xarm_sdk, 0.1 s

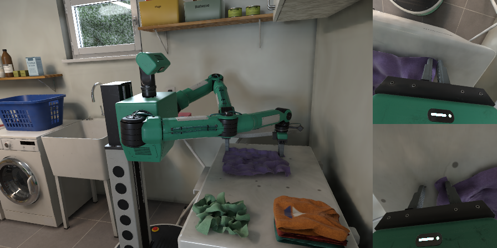R 696 187 13, 0 0 -100, -1 -100 0, 48. L 409 228 16, 0 0 -100, 0 100 0, 12. Base. Camera 528 -1168 551, -24 94 -26, 97 23 -6
right.set_servo_cartesian([696.4, 186.6, 13.4, 179.8, 0.1, -0.3])
right.set_gripper_position(373)
left.set_servo_cartesian([408.6, 227.5, 16.1, 179.8, 0.0, 179.9])
left.set_gripper_position(91)
base.move(0.0, 0.0, 0.0)

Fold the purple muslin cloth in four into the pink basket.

right.set_servo_cartesian([697.3, 186.5, 8.2, 180.3, 0.1, -0.3])
right.set_gripper_position(374)
left.set_servo_cartesian([409.0, 227.6, 16.2, 179.9, -0.1, 180.0])
left.set_gripper_position(114)
base.move(0.0, -0.1, 0.0)
